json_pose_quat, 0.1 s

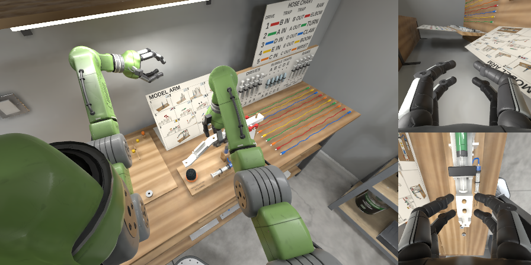R 525 199 234, -2 2 -100, -50 -86 0, 37, tips 18 -27 146, 18 26 146, -18 26 146, -18 -26 146. L 612 504 409, 86 -35 -38, -36 12 -92, 32, tips 19 23 146, 18 -24 147, -18 -24 147, -18 24 147. Base. Head 29 49. Camera 103 42 772, 58 32 -75, 48 -88 0
{"right": {"position": [0.525, 0.199, 0.234], "rotation": [0.005, -0.965, 0.261, 0.013], "gripper": 0.037, "thumb": [0.018, -0.027, 0.146], "index": [0.018, 0.026, 0.146], "middle": [-0.018, 0.026, 0.146], "ring": [-0.018, -0.026, 0.146]}, "left": {"position": [0.612, 0.504, 0.409], "rotation": [0.304, -0.472, 0.684, -0.466], "gripper": 0.032, "thumb": [0.019, 0.023, 0.146], "index": [0.018, -0.024, 0.147], "middle": [-0.018, -0.024, 0.147], "ring": [-0.018, 0.024, 0.147]}, "base": [0.000, 0.000, 0.000], "head": [0.501, 0.848]}

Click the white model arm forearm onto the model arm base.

{"right": {"position": [0.524, 0.199, 0.259], "rotation": [0.009, -0.957, 0.291, 0.021], "gripper": 0.047, "thumb": [0.018, -0.032, 0.146], "index": [0.018, 0.032, 0.146], "middle": [-0.018, 0.031, 0.146], "ring": [-0.018, -0.031, 0.146]}, "head": [0.503, 0.848]}
